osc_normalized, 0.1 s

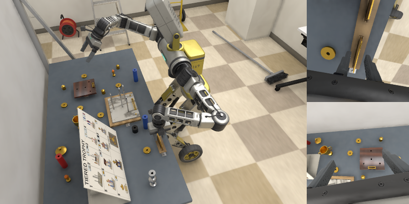R 562 -97 320, 67 13 -73, 20 -98 0, 110. L 265 410 55, 0 0 -100, -100 -1 0, 32. Base. Camera 451 1104 1106, -16 -67 -73, -96 27 -4

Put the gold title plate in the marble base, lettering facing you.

[0.000, 0.000, 0.000, 0.000, 0.000, 0.000, -1.00, 0.000, 0.000, -0.036, 0.000, 0.000, 0.000, 0.42, 0.000, 0.000, 0.000]
